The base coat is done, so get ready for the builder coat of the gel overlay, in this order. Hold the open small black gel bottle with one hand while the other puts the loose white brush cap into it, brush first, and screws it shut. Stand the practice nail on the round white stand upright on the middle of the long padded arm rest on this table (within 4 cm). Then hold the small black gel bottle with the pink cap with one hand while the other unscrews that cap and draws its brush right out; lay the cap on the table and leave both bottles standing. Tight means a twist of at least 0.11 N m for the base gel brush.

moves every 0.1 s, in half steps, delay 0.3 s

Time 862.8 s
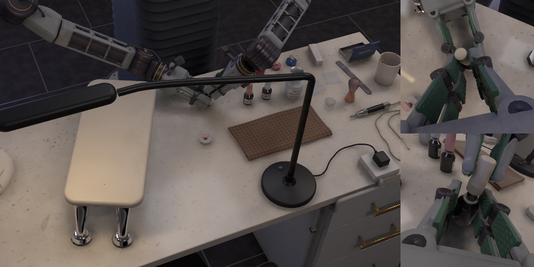C548 R515851602590532469467500405029e377781622 L522839598446582521536500593016e588791681

L499496503
L499492503
L499486503
L499476503497498495500
L497470504495496485508
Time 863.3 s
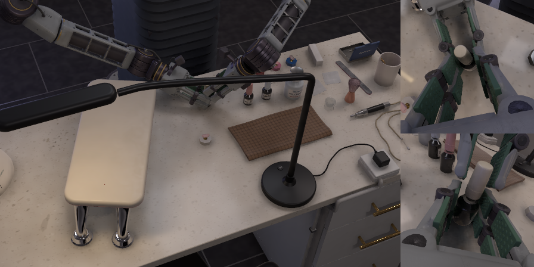C548 R515851602590532469467500405029e377781622 L522841598446582520536500593027e588792681

L490466507487494467500
L485464509482494451500e504448480
L481468511480492443500e493440470
L482474508481490440500e479440464
L486482507486492451500
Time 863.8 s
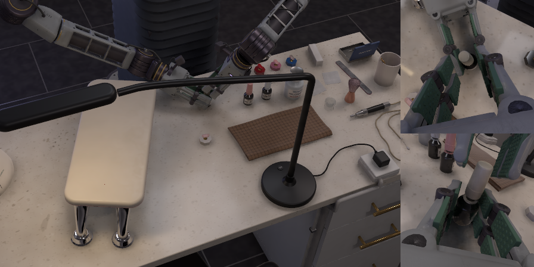C548 R515851602590532469467500405029e377781622 L521836599456589515533500594035e590788680

L492486506492496468500
L498492505496498486500
L500496504497500495500
hold
hold
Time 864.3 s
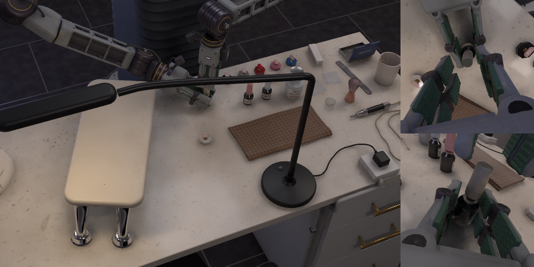C548 R515851602590532469467500405029e377781622 L517830600498600501527500596035e586775673

hold
hold
hold
L499496503
hold
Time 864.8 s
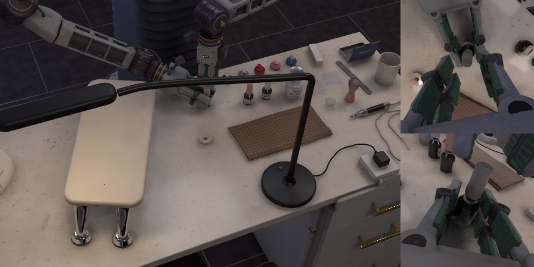C548 R515851602590532469467500405029e377781622 L517830600500600500527500596035e586775673

hold
hold
hold
hold
hold
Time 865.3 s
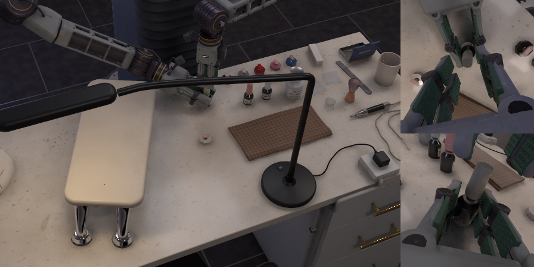C548 R515851602590532469467500405029e377781622 L516830600500600500527500596035e586775673

hold
hold
hold
hold
hold
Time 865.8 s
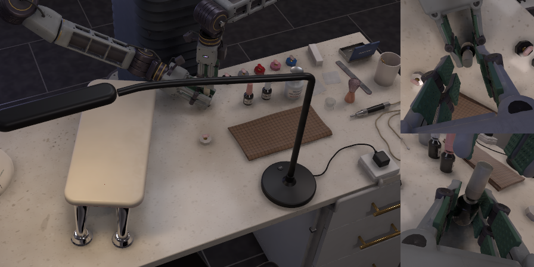C548 R515851602590532469467500405029e377781622 L516830600500600500527500596035e586775673

hold
L502502504
L500508504
L500516504501500502500
L500520504
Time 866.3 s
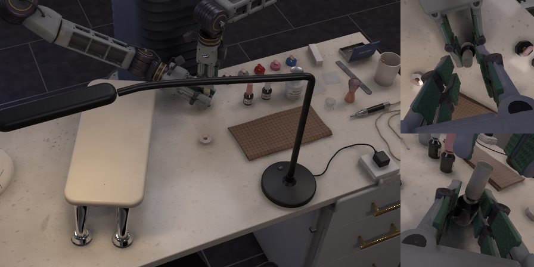C548 R515851602590532469467500405029e377781622 L516830600500600500527500596035e586775673

L502522504
L501518502500500500464
L501512502
hold
hold
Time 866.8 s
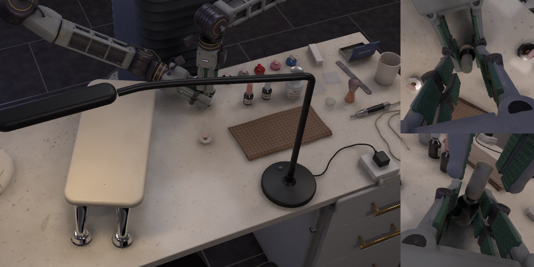C548 R515851602590532469467500405029e377781622 L516835601499600500527500596035e586777673

L502498504
hold
hold
hold
hold
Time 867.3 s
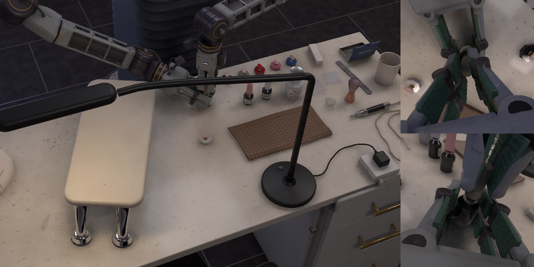C548 R515851602590532469468500405029e377781622 L516837601500600500527500596013e585778674

hold
hold
L502500504500512500500
L502500504500526500500
L502500504500550500500
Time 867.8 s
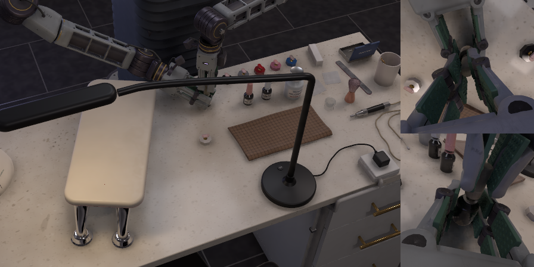C548 R515851602590532469468500405029e377781622 L516837601500600500527500596012e586778674

L502500504500572500500e500482496
L502500504500584500500e502472495
L502500504499584498500
L502500504499584498500
L501500502500586500500
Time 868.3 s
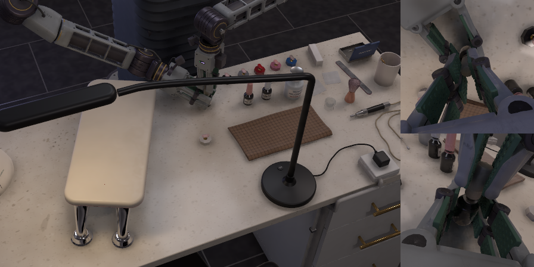C548 R515851602590532469467500405029e377781622 L516837601499600500557500582012e586776673

L501500502500586500500e499490498
L502500504497586499500
L502500504497586499500
L502500504500586500500
L501500502500586500500e496490495
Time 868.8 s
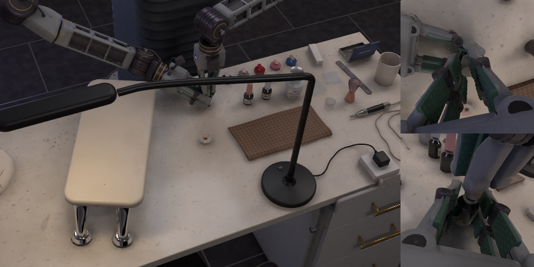C548 R515851602590532469467500405029e377781622 L516837601499600501598500521012e586773673

L502500504498584501500
L502500504498586501500
L502500504498584501500
L502500504500586500500
L502500504498584501500e499494498
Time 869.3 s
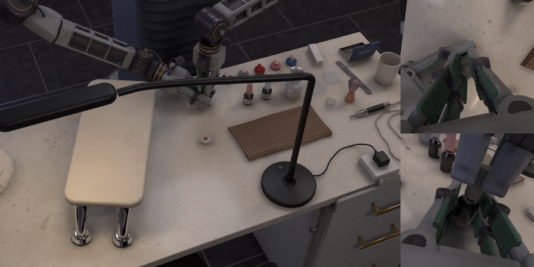C548 R515851602589532469467499405029e377781622 L516837601500600501585501447012e586770672

L502500504498586501500
L502500504498586501500
L502500504500586500500
L502500504500584500500e496496497
L502500504498584501500
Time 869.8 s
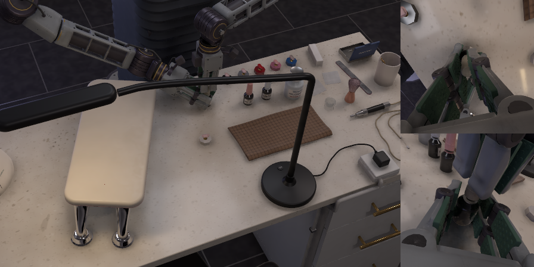C548 R515851602589532469467499405029e377781621 L516837601500600500526501403012e586769672

L502500504498584501500
L502500504500584500500
L502500504500586500500e496494495
L502500504500586500500
L502500504500584500500
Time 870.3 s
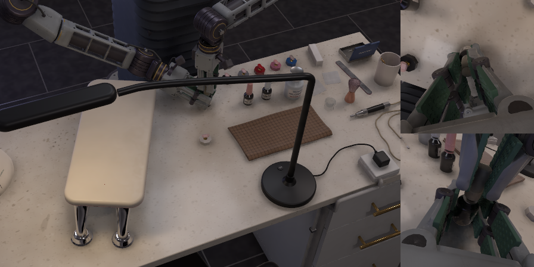C548 R515851602589532469467499405029e377781621 L516837601500600500452500412012e586768672

L502500504501584502500
L502500504501584502500e500494500
L502500504500584500500
L502500504500582500500
L502500504500574500500
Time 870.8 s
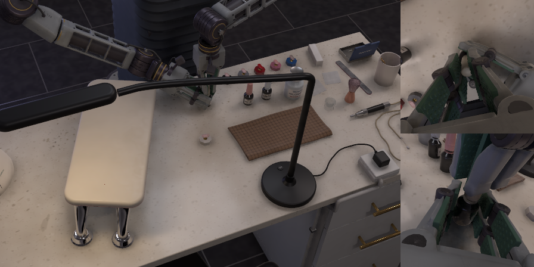C548 R515851602589532469467500405029e377781622 L516837601500600500405500470012e586767672

L502500504500562500500
L502500504500552500500
L502500504500538500500
L502500504500524500500
L502500504500512500500
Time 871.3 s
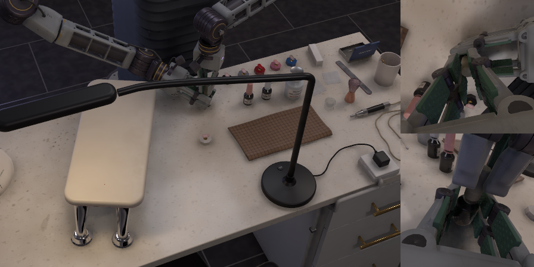C548 R515851602589532468466500406029e377781621 L516837601500600500406500535013e586766672

L502500504500508500500
hold
hold
R499496503500496500519 L502500504500504500521
hold
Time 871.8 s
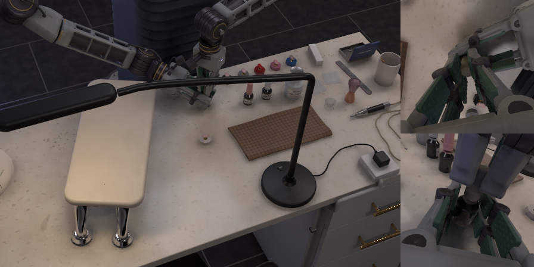C548 R515851602589532467466500406029e377781621 L516837601500600500414500551012e586766672

hold
R502496504500496500500
hold
hold
L501494502
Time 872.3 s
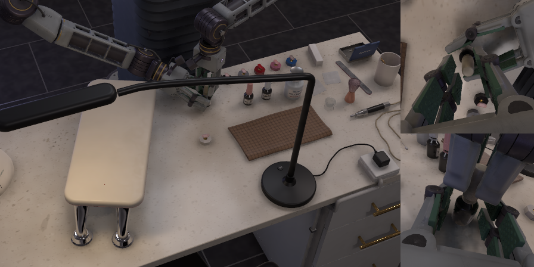C548 R515851601589532468466500406048e377781622 L517838601500600500415500552034e586767672

R495496504 L501488502
R490490507 L501476502e499486498
R476480511 L503458505500498500500e502480499
R465466514 L511446508502494499500e504472500
R454452515501502502500 L527446520504486498500e518474509
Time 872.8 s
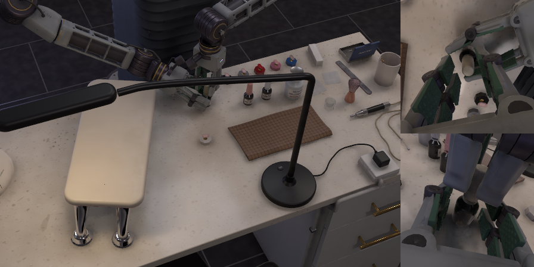C548 R515851602590532469467500405048e376781622 L517837601500600500415500552034e586766672

R457440511502504504500 L544458532505478497500e532482521
R474440501501510506500 L554478539507472497500
R489444492502514510500 L555494538507470497500
R499450487505514511500e507446486 L554500535508472498500
R500454485505516511506 L548502533508474498500
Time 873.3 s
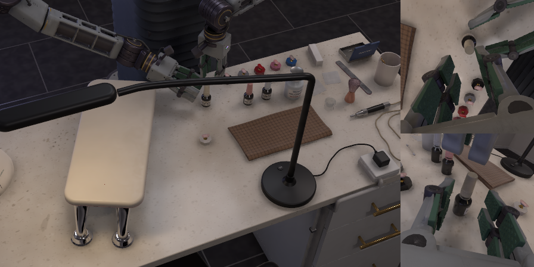C548 R505842604589533468466501406048e366774627 L521826604501600502410500544034e591760675

R506458480506518513500 L540500528507480497500
R510464475509520515500 L530502526505484497500
R514464474510522517500 L527500520504486498500
R512466474511522519500 L527502520504486500500
R514468474511522519500 L524500518504488500500
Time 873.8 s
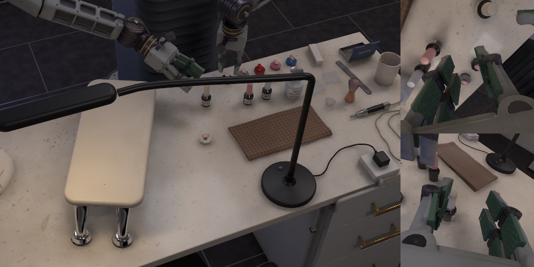C548 R504830601580542458453501412055e367762625 L534826613501600509402500522034e600760682

R514474469515524522500 L515500513502492499500
R515480466519526522500 L509498509502494499500
R514480465522526523500 L506498508
R512484464522526523500e570456480 L507498506
R512492464524528524500e563482479 L504498505500498500500
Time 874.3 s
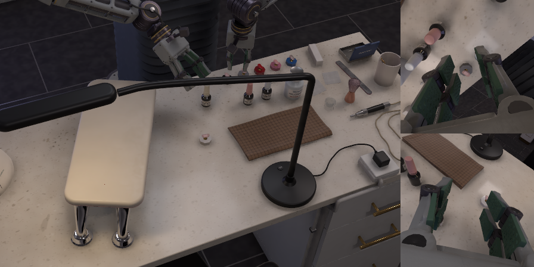C548 R507823593563559449437500422054e379747617 L540827617501599512401500511034e604760686

R512502464530528526500e560510476
R512508464533528524500e561526476
R512512464535528523500e567526478
R509520463539528522500
R511524462541528521500
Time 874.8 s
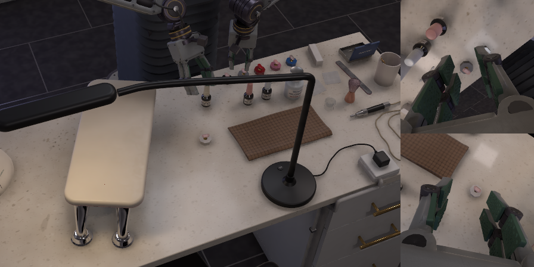C548 R510821582535581453420500440054e395739612 L541827618501599513400500509034e605761687

R510524464540528519500
R509524467536524516500
R507526468535522513500
R507520477528518509500
R505512487518512505500
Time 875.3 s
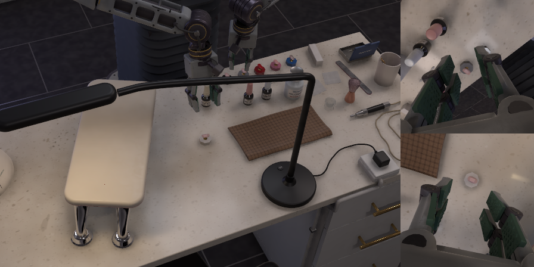C548 R513827572509597479408500462054e413745607 L541827618501599513400500509034e605761687

R500504496508506503500
L499496503
hold
hold
hold
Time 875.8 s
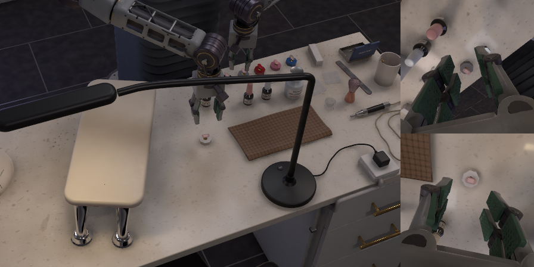C548 R514832566500600500403500475054e424751606 L541827618501599513400500509034e605761687

hold
hold
R498496501 L498498501
hold
hold
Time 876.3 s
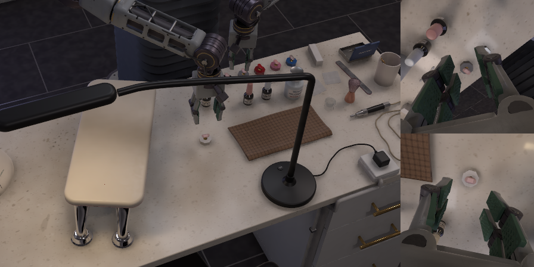C548 R514832566499600500403499475054e424751606 L541827618501599513400500509034e605761687

L499496503
R499498503
R499500503500500500496
R499508503
R499522503
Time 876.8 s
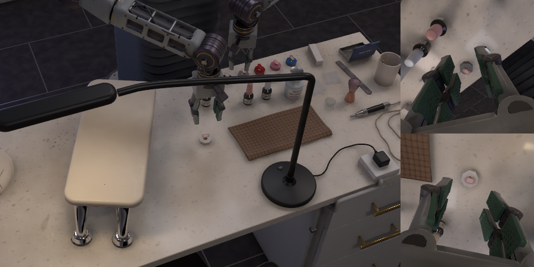C548 R514832566499600500403499475054e424751606 L541827617501599513400500509034e604761687

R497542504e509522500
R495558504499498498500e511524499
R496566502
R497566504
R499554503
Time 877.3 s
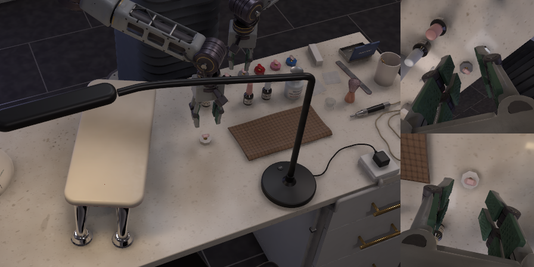C548 R514837566499600500403499475050e425754606 L541827617501599513400500509034e604760687

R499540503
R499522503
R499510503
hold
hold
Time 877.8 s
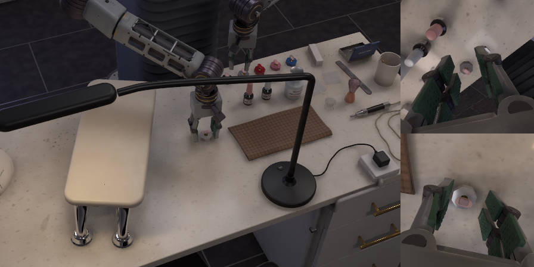C548 R514852566500600500403500474050e427761606 L541827617501599513400500509034e604760687

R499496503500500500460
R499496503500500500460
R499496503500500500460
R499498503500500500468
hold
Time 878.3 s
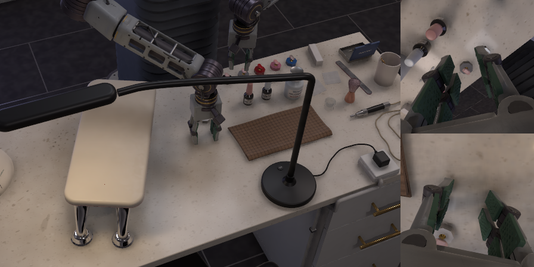C548 R514854566500600500403500474047e427762606 L541827617501599513400500509034e604760687

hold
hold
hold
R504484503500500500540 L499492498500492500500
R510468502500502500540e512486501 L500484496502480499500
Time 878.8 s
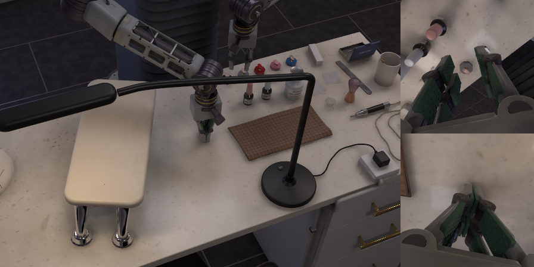C548 R514854566500600500403500474000e427762606 L541827617501599513400500509034e604760687

R523440502500504500540e521472501 L500468491504462500500
R532418503500506500538 L500458487507444501500
R541392507500508500500 L500448482507432501500e493482490
R539388513500510500500 L500448482508430503500e493482490
R529402524500514500500 L500454485505442502500
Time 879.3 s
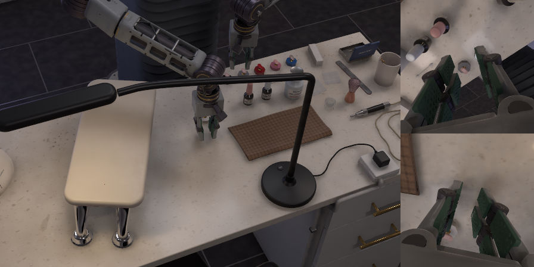C548 R516849566500600500403500475037e428759606 L541824616499599514400500495034e604760686

R509434538500520500500 L499468489504458503500
R482482551500522500500 L497482495503476501500
R462522551500522500500
R457546545500516500500
R462548533502512499500e471514498
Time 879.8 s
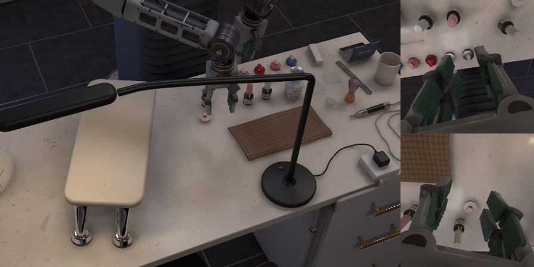C548 R523825571500600500401500487055e431748607 L541813612489598517417500445034e603756686

R474534521 L501498502
R487514510501504502500
hold
R499498503
hold
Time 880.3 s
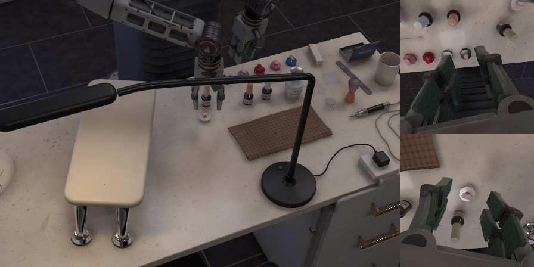C548 R515834581501600500400501500055e420749606 L541813611488598517419500442034e603757685

hold
R499506503500498500496
R499518503
R497536504500498500500
R497550504500498500500
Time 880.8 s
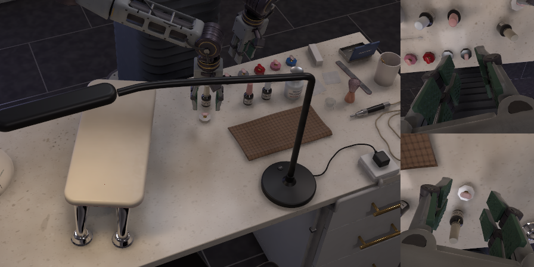C548 R514835581500600500400500501055e421749606 L541812611488598517419500442034e603756685

R497560504
R497562504500498500500e515530500
R499548503e515522500
R499532503497498499460e513516500
R500520504499500498460
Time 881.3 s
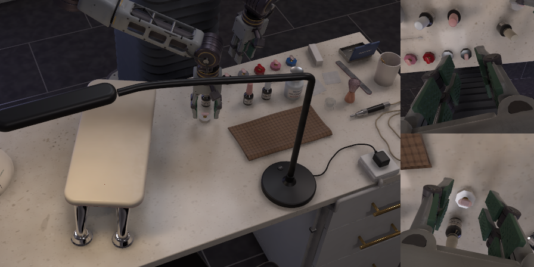C548 R514845581500600500400500499051e422755606 L541812611488598517419500442034e603756685

R499508503500500500460
R498502501500500500465
hold
hold
hold
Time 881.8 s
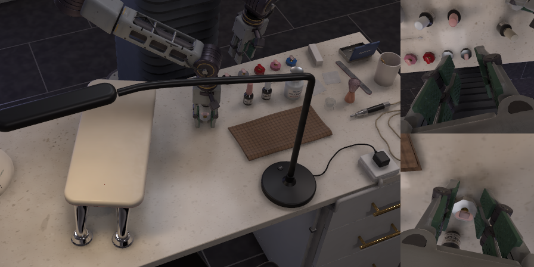C548 R514854581500600500400500498034e424758606 L541812611488598517419500442034e603756685

hold
R498492501
R498480501
R499454503
R496432502500502500500
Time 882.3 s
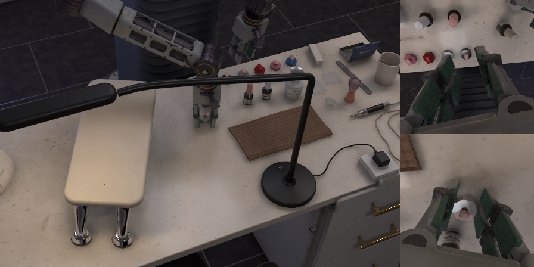C548 R514854581500600500400500498034e424758606 L541812611488598517419500442034e603756685

R490412493500508500500e483464501
R477404484500518500500e481456502
R463400473500532500500e465456505
R446402461501542502500e455464508
R432406448503550501500e451466509
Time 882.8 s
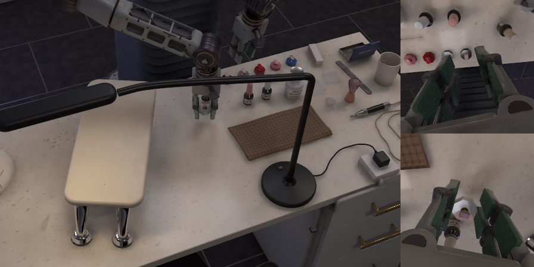C548 R513842581500600500400500500034e420753606 L541812611488598517419500442034e603756685

R420418442503556501500e448474511
R409434437501560502500e446484512
R401446436499562503500e447486514
R397462436501560502500e450492515
R393472433500560500500e453498513
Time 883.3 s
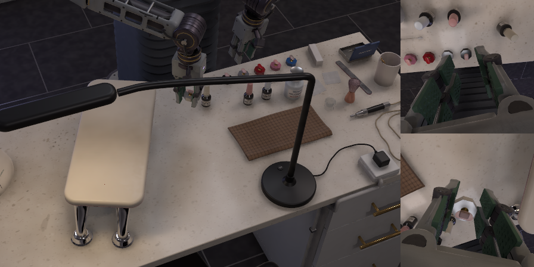C548 R499818570501600500407501537034e407742609 L541812611488598517419500442034e603757685

R393486433500558500500e458504513
R392494434498558501500e463508511
R394508439499554503500e471512509
R400514441501548502500e480516505
R416524453500540500500e487516501
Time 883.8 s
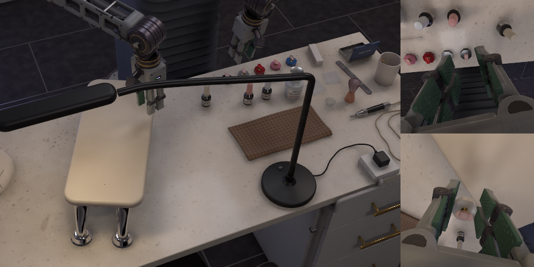C548 R472809552501600500440500580034e392740613 L541812611488598517419500442034e603756685

R437532465498530501500
R466536483498518501500
R486534493498508501500
R497526499
R501516502
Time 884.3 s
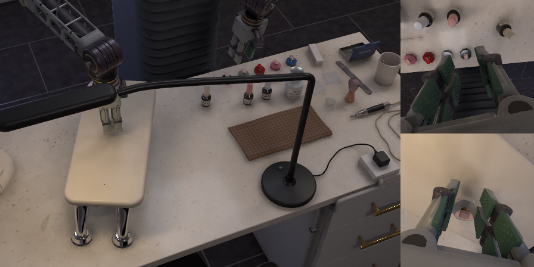C548 R449815538501600501477500597034e384744615 L541812611488598517419500442034e603756685

R500508504
R500504504
hold
hold
R499506503501500502518 L494502505494494496518
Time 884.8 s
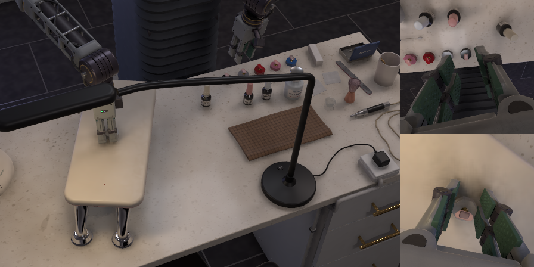C548 R447821537501600500480501598034e384746615 L541812611488598517419500442034e603756685

L483510510487488491500
L470522516475480479500
R502498504 L463534520462474467500e496480497
R500490504 L465540519455472457500e483476483
R500482504 L470544516452472450500e460478461
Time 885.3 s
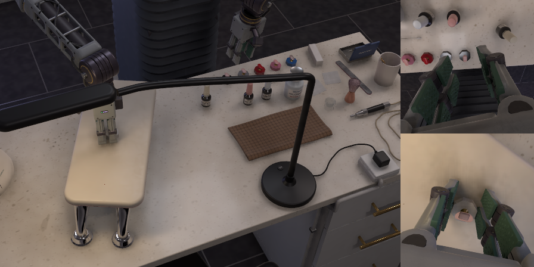C548 R447822537500600500480500598044e384747615 L539814612490599512421500438047e604756686

R502464504 L483548510449476442500e441482446
R506448504500502500500 L495554504448482436500
R518438511500512500500 L510554498449488433500
R536442521500524500488e516478497 L519550493451492433500
R558458535500540500500e523478493 L523538493458496443500
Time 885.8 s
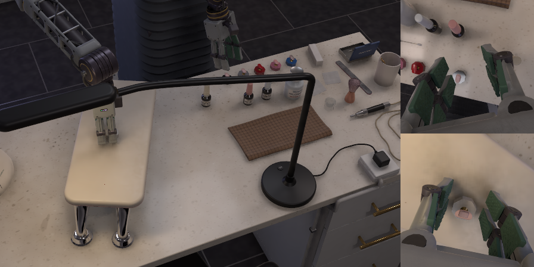C548 R446819537500600500480500598052e384746615 L531825615531592477438501421052e597751680

R576472544500552500500e532480489 L520528495468498455500
R583486550500558500500e538484487 L516518497478498468500
R585490551500562500500e541478489 L508510498489500481500
R585494551502562499500e548476489 L503504501494500492500
R585494553502562499500
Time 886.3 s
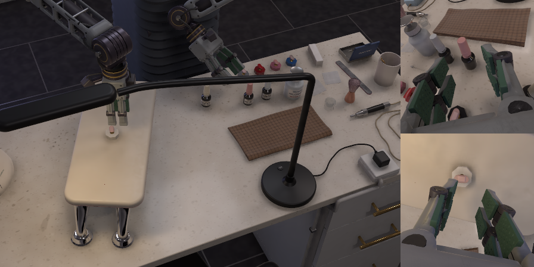C548 R457808543500600500507500600040e387740615 L535837613571550451444500417052e575755665

R585494553500562500500 L502498504
R586498557500564500500
R588498556500566500500e558486491
R585500555502564499500e560484492
R584498556502564499500e561486494
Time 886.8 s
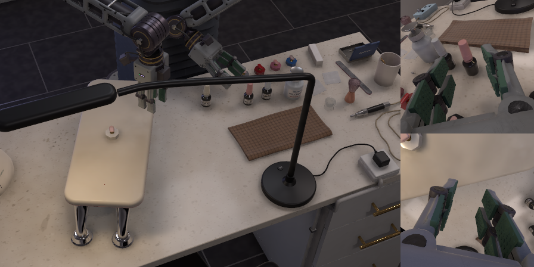C548 R479807555500600500558500581040e397735613 L536839613576540449444500417052e571757664

R585500559500566500500e564488494
R586502561500566500500e567490497
R586504561499566498500e568490499
R585506564499566498500e572490502
R585504564500566500500e573492505
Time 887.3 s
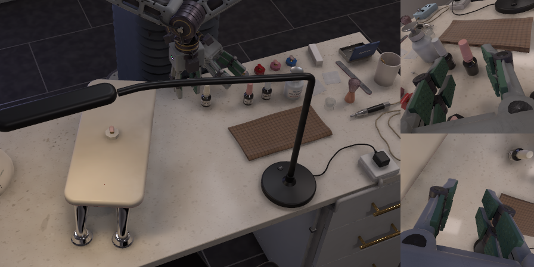C548 R501808569499600500594500535040e412731611 L536839613576540449444500417052e571757664

R587506568502568499500e579494507
R587508568501568497500e580494511
R587510568499568498500
R586512570500568500500
R580520566500566500500
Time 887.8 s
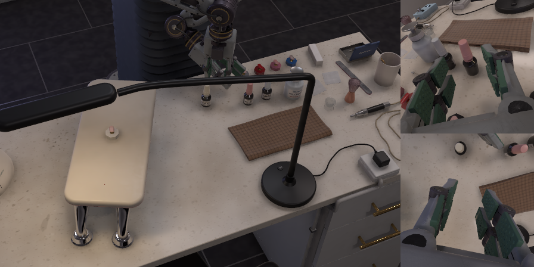C548 R523810585499600500597501476040e430727612 L536839613576540449444500417052e571757664

R569530558499558498500e574510521
R549542543499542498500e560516516
R528544527499524498500e541522507
R511536510e520522500
R502524504501504497500
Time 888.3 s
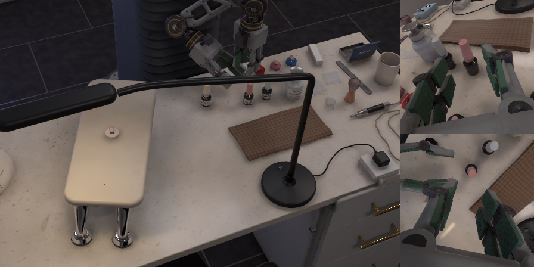C548 R545816602499600500567500426040e450727617 L536839613576541449444500417052e571757664

R498510501
R496502502500500500500
hold
R499496503
hold
